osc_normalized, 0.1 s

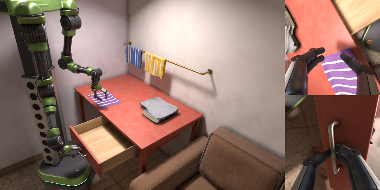R 301 -298 679, 55 64 -54, 35 41 84, 0, tips 0 -3 144, 12 2 145, -12 2 145. L 334 149 892, 48 3 -88, -87 -14 -48, 40, tips 0 29 146, 12 -28 147, -12 -28 146. Base. Camera 893 -1285 1747, -13 87 -47, 99 17 4

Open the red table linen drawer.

[-0.014, -0.017, 0.000, 0.000, 0.000, 0.000, 1.00, 0.000, 0.000, 0.000, 0.000, 0.000, 0.000, 0.000, 0.000, 0.000, 0.000, 0.000, 0.000, 0.000, 0.000, 0.000, 0.37, 0.000, 0.000, 0.000, 0.000, 0.000, 0.000, 0.000, 0.000, 0.000, 0.000, 0.000, 0.000]
